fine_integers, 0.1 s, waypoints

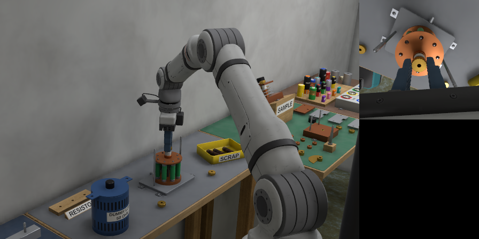R 554 -460 929, 0 0 -100, 36 -93 0, 24. Camera -109 852 1603, 40 -84 -37, -90 -44 4
55399,-45991,92941,30861,5740,-4,2367

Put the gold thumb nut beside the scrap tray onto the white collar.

55416,-45986,92830,31325,-2042,-15,1546
